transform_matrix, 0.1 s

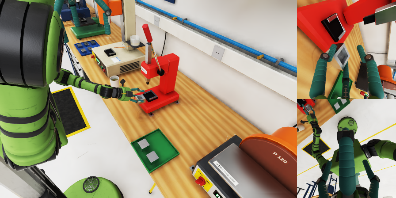R 266 -106 679, 0 0 -100, 0 -100 0, 102. L 571 138 147, 88 -12 -46, 47 6 88, 59. Camera 174 -534 841, 41 61 -68, 84 -54 3
right matrix: 1.000 0.000 -0.001 0.266 0.000 -1.000 0.001 -0.106 -0.001 -0.001 -1.000 0.679; gripper: 0.102
left matrix: 0.073 0.467 0.881 0.571 0.991 0.063 -0.116 0.138 -0.110 0.882 -0.458 0.147; gripper: 0.059

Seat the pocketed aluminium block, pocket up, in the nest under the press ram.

right matrix: 1.000 0.000 0.000 0.266 0.000 -1.000 0.001 -0.106 0.000 -0.001 -1.000 0.679
left matrix: -0.038 0.458 0.888 0.582 0.993 0.116 -0.017 0.179 -0.111 0.882 -0.459 0.139; gripper: 0.019
